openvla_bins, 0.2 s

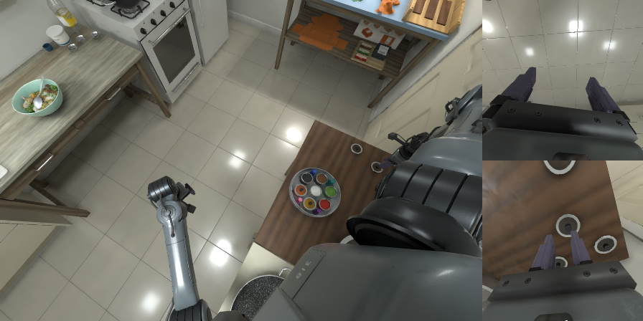R 688 13 913, -1 36 93, 76 -60 24, 32. L -240 166 785, 0 36 93, -69 67 -26, 94. Base. Camera 940, 0 -36 -93

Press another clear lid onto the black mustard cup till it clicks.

134 132 144 128 128 128 86 128 128 128 128 128 128 255 128 128 128
